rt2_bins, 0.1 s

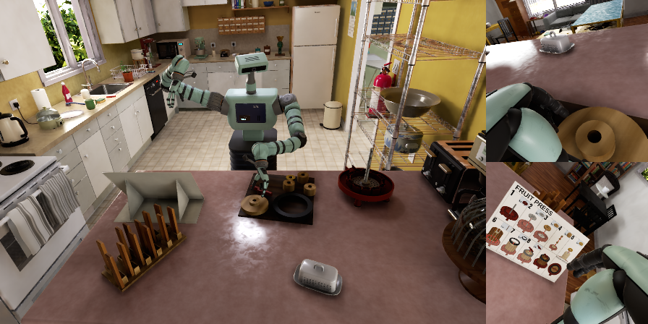R 366 -351 421, 0 0 -100, 96 -29 0, 81, tips 13 -10 103, 18 89 104, 3 90 105. L 660 88 81, 34 -36 -87, -73 -69 0, 42, tips 13 -2 104, 13 -77 106, 5 -37 62. Base. Camera 1762 206 879, -86 -14 -50, -13 99 -5

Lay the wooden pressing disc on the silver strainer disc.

0 128 128 128 128 128 128 0 128 128 128 128 128 128 128 128 128 132 126 122 128 128 128 130 128 126 128 128 130 128 128 128 128 128 128 128
